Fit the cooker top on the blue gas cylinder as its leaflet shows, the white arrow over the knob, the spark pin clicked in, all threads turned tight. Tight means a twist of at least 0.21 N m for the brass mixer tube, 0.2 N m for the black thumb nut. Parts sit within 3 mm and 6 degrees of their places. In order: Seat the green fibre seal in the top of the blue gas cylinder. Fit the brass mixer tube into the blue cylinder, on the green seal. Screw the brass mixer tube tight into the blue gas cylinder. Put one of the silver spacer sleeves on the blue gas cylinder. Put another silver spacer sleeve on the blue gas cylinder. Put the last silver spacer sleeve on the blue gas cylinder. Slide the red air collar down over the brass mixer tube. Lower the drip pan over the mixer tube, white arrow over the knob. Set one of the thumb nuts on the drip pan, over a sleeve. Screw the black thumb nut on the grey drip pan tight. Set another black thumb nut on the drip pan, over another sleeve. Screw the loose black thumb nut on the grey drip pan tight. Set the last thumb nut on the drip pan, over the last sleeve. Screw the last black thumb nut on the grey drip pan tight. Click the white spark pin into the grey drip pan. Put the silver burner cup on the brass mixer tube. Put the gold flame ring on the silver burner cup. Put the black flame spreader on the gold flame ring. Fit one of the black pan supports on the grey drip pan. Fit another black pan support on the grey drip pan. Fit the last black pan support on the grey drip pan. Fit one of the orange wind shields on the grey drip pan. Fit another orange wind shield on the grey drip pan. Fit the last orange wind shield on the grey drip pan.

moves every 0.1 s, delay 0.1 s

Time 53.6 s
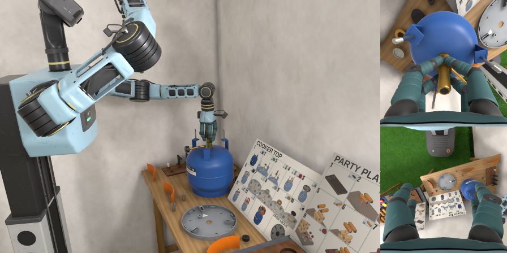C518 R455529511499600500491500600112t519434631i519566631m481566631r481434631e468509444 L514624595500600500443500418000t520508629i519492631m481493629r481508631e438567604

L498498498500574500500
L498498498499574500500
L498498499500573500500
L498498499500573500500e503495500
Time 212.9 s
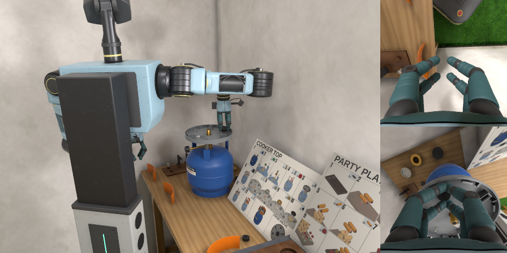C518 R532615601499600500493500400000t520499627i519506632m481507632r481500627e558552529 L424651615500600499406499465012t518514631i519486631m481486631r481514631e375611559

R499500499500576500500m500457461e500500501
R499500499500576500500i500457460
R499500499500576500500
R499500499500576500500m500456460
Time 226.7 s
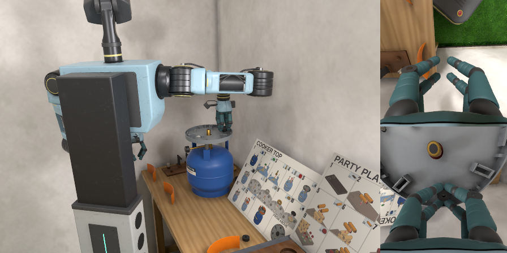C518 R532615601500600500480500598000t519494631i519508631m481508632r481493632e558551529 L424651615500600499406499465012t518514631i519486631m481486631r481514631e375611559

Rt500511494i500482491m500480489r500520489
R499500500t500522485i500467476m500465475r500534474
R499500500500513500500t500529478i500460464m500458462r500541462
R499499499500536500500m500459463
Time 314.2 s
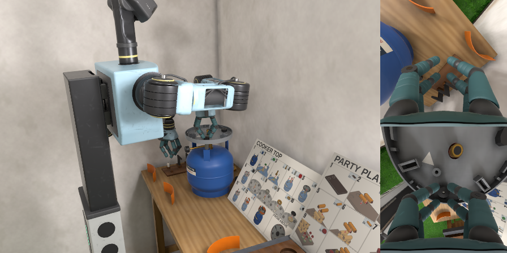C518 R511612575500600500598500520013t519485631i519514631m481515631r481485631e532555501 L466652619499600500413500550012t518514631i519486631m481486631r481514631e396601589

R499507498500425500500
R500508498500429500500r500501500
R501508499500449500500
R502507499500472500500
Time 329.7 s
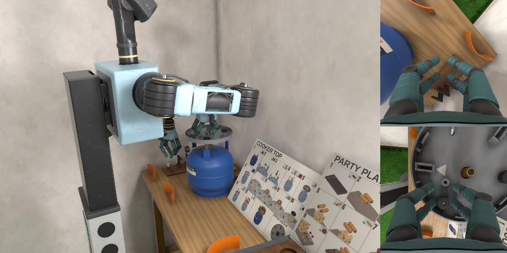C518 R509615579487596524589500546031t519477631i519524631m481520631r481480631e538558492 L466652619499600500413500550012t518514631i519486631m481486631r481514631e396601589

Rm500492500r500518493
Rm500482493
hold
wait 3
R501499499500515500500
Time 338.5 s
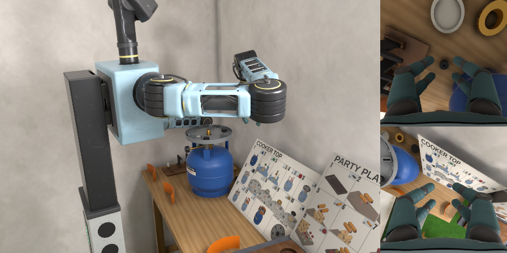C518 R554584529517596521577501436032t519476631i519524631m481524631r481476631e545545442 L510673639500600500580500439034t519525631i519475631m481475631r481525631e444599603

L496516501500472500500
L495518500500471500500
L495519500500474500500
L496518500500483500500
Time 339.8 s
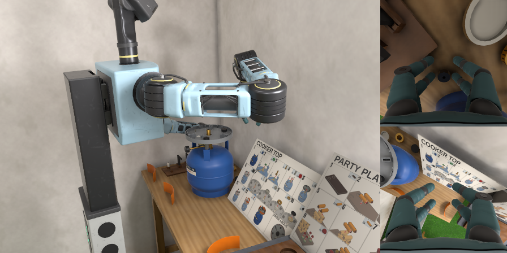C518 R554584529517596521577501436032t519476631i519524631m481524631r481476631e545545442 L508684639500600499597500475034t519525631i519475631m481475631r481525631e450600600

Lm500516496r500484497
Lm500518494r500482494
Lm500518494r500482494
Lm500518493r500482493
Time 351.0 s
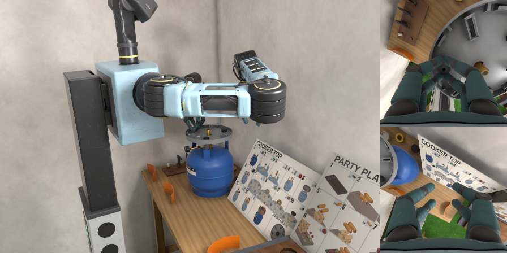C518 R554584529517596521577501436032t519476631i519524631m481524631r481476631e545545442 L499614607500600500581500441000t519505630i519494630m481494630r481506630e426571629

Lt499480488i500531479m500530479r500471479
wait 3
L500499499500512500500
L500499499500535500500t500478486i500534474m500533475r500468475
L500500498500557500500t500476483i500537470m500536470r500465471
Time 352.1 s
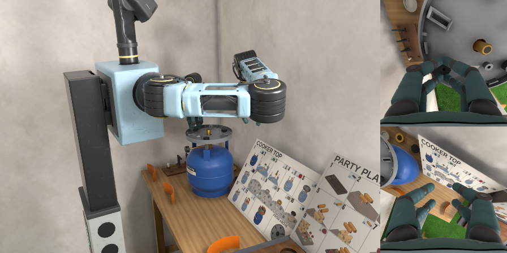C518 R554584529517596521577501436032t519476631i519524631m481524631r481476631e545545442 L499614607500600500522500402000t519503629i519494630m481495630r481505629e427570630

L499499498500576500500
L498500498500576500500
L498499499500576500500
L498499499500576500500
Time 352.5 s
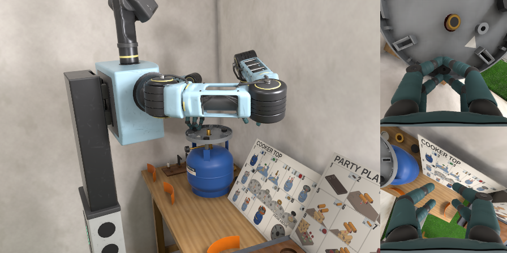C518 R554584529517596521577501436032t519476631i519524631m481524631r481476631e545545442 L499614607500600500440500420000t519503629i519494630m481495630r481504629e426568631

L498499499500575500500
L498500499499575500500e501493502
L498500499500575500500
L498499499500576500500
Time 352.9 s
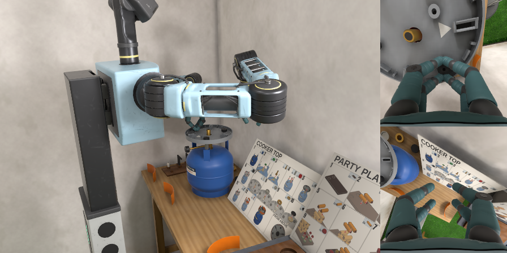C518 R554584529517596521577501436032t519476631i519524631m481524631r481476631e545545442 L499614607500600500400500503000t519503629i519494630m481495630r481504629e426565632

L498500499500576500500
L498500500500576500500
L498500500500576500500
L498499500500576500500
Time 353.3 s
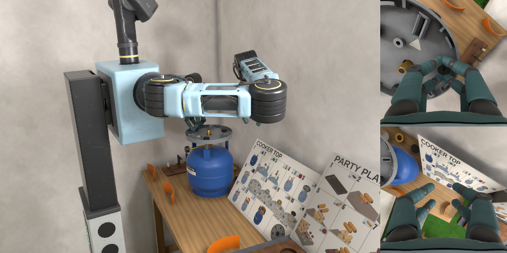C518 R554584529517596521577501436032t519476631i519524631m481524631r481476631e545545442 L499615607500600500437501578000t519503629i519494630m481495630r481504629e426564632

L498499500500575500500
L498500500500575500500
L499500500500575500500
L499500500500576500500
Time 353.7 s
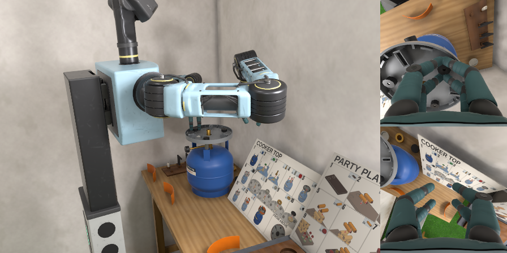C518 R554584529517596521577501436032t519476631i519524631m481524631r481476631e545545442 L499615607500600499518501598000t519503629i519494630m481495630r481504629e427563632

L499500500500576500500
L499500500500576499500
L499500500500576499500
L499499500500563499500e500493502
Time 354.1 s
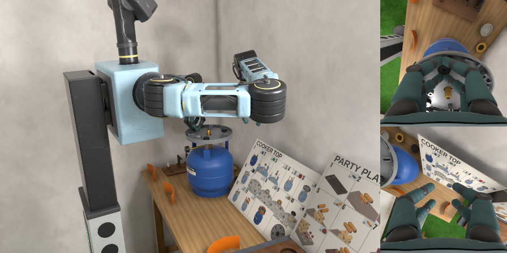C518 R554584529517596521577501436032t519476631i519524631m481524631r481476631e545545442 L499615607499600500586501550000t519503629i519494630m481495630r481504629e427562632

L499499500500540500500
hold
Lt499476483i500538468m500536469r500465470
Lt499481488i500532477m500530478r500470478
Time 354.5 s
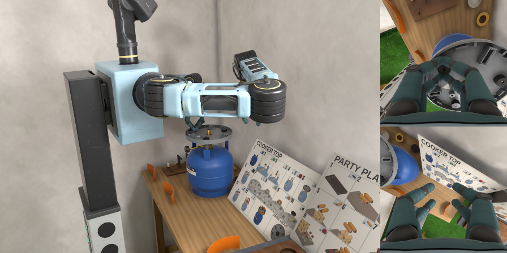C518 R554584529517596521577501436032t519476631i519524631m481524631r481476631e545545442 L499615607499600500600501507000t519503629i519494630m481495630r481504629e427561633

Lt500482489i500531478m500529479r500472480
Li500530479m500529480
L500499499t500488494i500522486m500521487r500480487
L500497499t499501499i500506496m500504496r500496497
L500495499t499510502i500493501m500492501r500508501
L501492498500496499500t499511502i500492501m500491501r500510501
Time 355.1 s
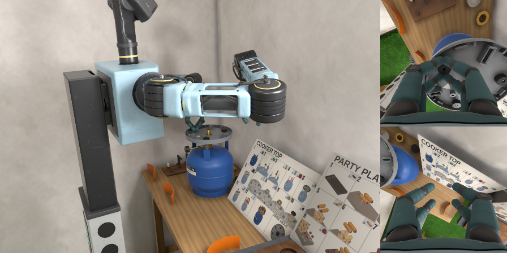C518 R554584529517596521577501436032t519476631i519524631m481524631r481476631e545545442 L499614607499600500600501507000t519507629i519493630m481493630r481506629e427561633

L501490498501476499500r500509502
L500490499501453500500i500495501r500507502
L499493500500435500500t500501500r500502500
L498496500500428500500r500501500
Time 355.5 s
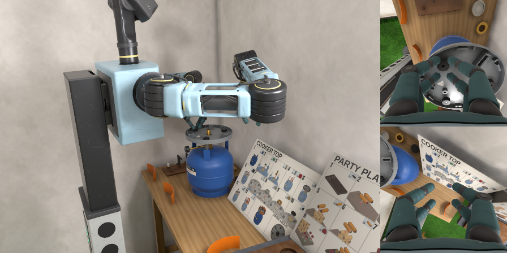C518 R554584529517596521577501436032t519476631i519524631m481524631r481476631e545545442 L499611607500600500589500546013t518515631i519486631m481486631r481515631e427561633

L498498500500425500500
L499499499500425500500
L499499499500424500500
L499500499500425500500
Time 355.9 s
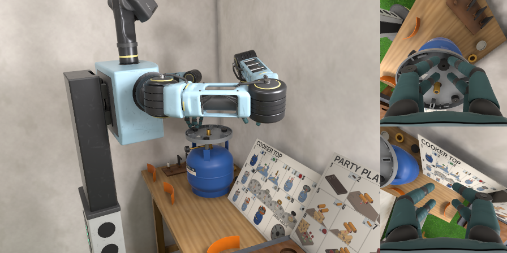C518 R554584529517596521577501436032t519476631i519524631m481524631r481476631e545545442 L499611607500600500524500597013t518515631i519486631m481485631r481515631e427562633

L499500499500424500500
L499500499500425500500
L499500499500424500500
L499499499500425500500e500502500
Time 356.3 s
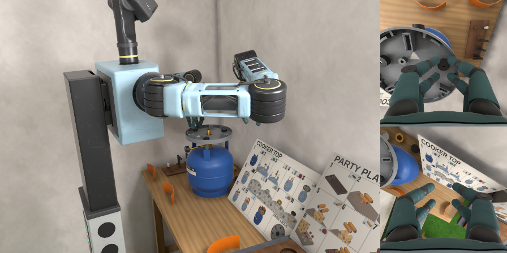C518 R554584529517596521577501436032t519476631i519524631m481524631r481476631e545545442 L499611607500600500442500581013t518515631i519485631m481485631r481515631e427563632

L499499499500424500500
L499499499500425500500
L500499499500424500500
L500500500500424500500
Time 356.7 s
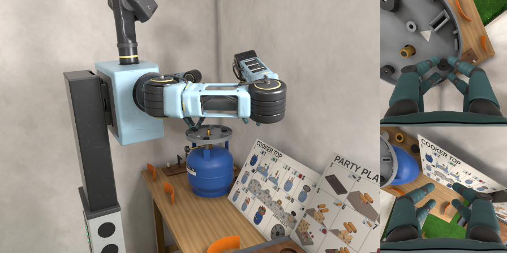C518 R554584529517596521577501436032t519476631i519524631m481524631r481476631e545545442 L499611607500600500400500509013t518515631i519485631m481485631r481515631e427564632

L499500500500424500500
L499500500500425500500
L499499499500425500500
L499499499500425500500e501503499
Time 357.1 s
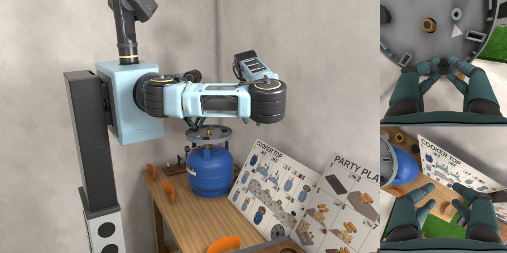C518 R554584529517596521577501436032t519476631i519524631m481524631r481476631e545545442 L499611607500600500421500439013t518515631i519485631m481485631r481515631e427566632

L499500499500424500500
L499501499500424500500
L499504499501424500500
L499506499501425500500
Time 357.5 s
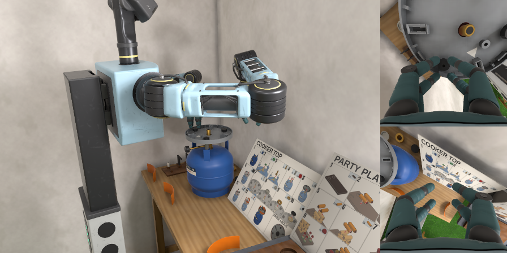C518 R554584529517596521577501436032t519476631i519524631m481524631r481476631e545545442 L499611607500600500506500400013t518515631i519485631m481485631r481515631e427567631

L499508499501425500500
L499507499500429500500
L499504499500448500500
L499502499500471500500
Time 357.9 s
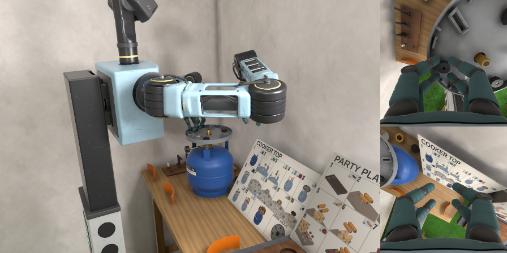C518 R554584529517596521577501436032t519476631i519524631m481524631r481476631e545545442 L499614607500600500575500434013t518515631i519485631m481485631r481515631e427570630

hold
hold
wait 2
L499500499t500496500i500506500m500504500r500495500
hold
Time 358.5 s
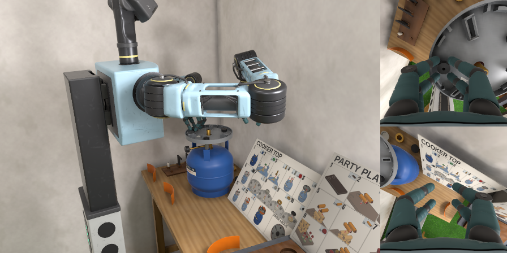C518 R554584529517596521577501436032t519476631i519524631m481524631r481476631e545545442 L499614607500600500581500442013t518515631i519485631m481485631r481515631e427571630

L499501499t500495500m500504500
Lt500495500i500506500m500505500r500495500
Lt500495500i500503500r500495500
L499500499500504500500t500497500i500500499m500505500r500495500
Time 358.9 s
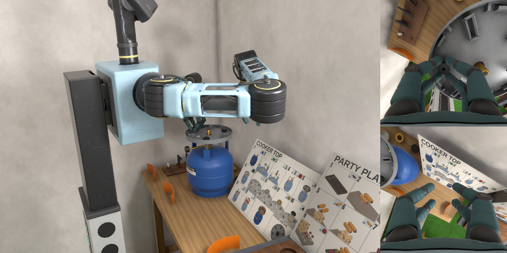C518 R554584529517596521577501436032t519476631i519524631m481524631r481476631e545545442 L499614607500600500581500441003t518510631i519491632m481490631r481510631e427571630

L499500499500524500500t500501500m500505500r500495500
L499500499500547500500t500489494i500520490m500517491r500483491
L499500499500565499500t500478486i500536476m500531478r500468477
L499499499500572499500t500471479i500543463m500540463r500459462e499490504
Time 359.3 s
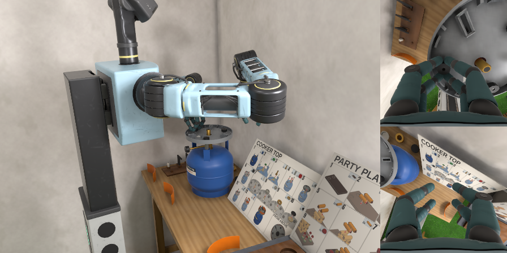C518 R554584529517596521577501436032t519476631i519524631m481524631r481476631e545545442 L499615607500600500560500420000t519505629i519496629m481495630r481505631e427570630

L499499499500575499500t500474482i500538466m500536467r500463466
L499499499500576500500
L499499499500576500500
L499499499500576500500i500539465
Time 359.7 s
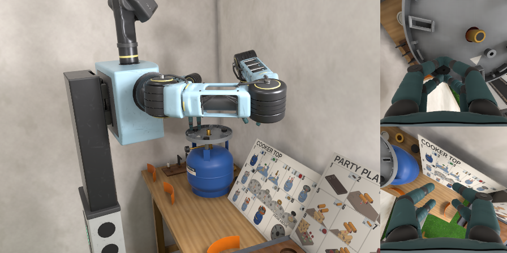C518 R554584529517596521577501436032t519476631i519524631m481524631r481476631e545545442 L499615607500600500490500401000t519503629i519496630m481497629r481503630e426567631

L499499499500575500500
L499499499500575500500
L499499499500575500500i500540464
L499499499500576500500
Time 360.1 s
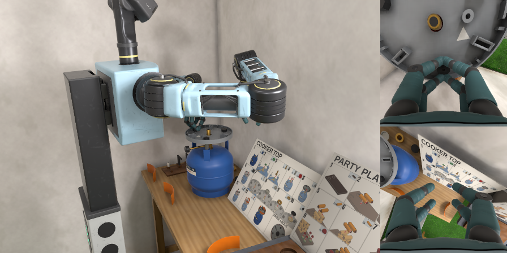C518 R554584529517596521577501436032t519476631i519524631m481524631r481476631e545545442 L499615607500600500418500443000t519503628i519496630m481497629r481503630e426566631

L499499499500576500500
L499499499500576500500
L499499499500576500500r500462465
L499500499500576500500t499478484i500541462
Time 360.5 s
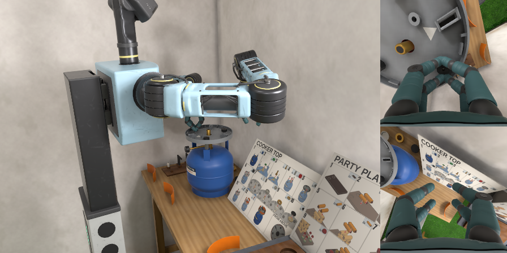C518 R554584529517596521577501436032t519476631i519524631m481524631r481476631e545545442 L499615607500600500406500535000t519501627i519495631m481498629r481504630e426564632

L499500499500576500500e502494502
L499499499500575500500
L499499499500575500500
L499499499500575499500m500534469
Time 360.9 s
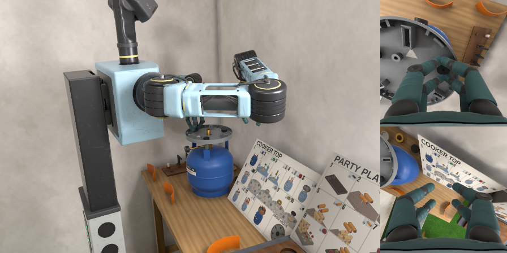C518 R554584529517596521577501436032t519476631i519524631m481524631r481476631e545545442 L499615607500600499456500590000t519500627i519494632m481499628r481504630e427563632

L499500499500576499500
L499500499500576499500
L499500499500576500500
L499500499500576500500r500460463
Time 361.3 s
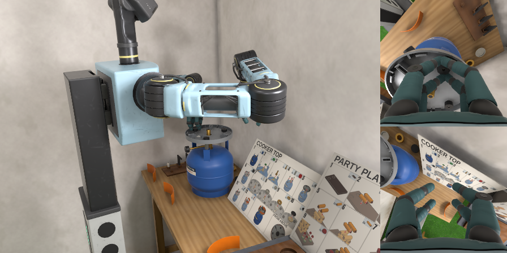C518 R554584529517596521577501436032t519476631i519524631m481524631r481476631e545545442 L499615607500600499539501592000t519500627i519493632m481499627r481506631e427562633

L499500499500576500500
L499500499500572499500
L499500500500552499500
Lm500533471r500458462
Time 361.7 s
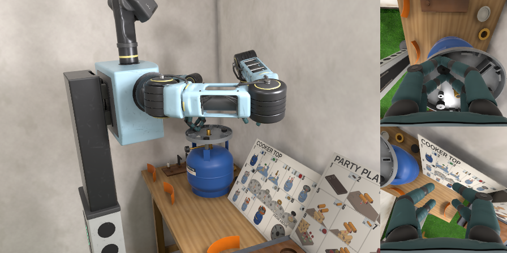C518 R554584529517596521577501436032t519476631i519524631m481524631r481476631e545545442 L499615607499600500597501523000t519500627i519493632m481500627r481507631e427561633

hold
Lt499482489i500539469m500528478r500463470
Lt499486492i500534475m500524483r500467476
hold
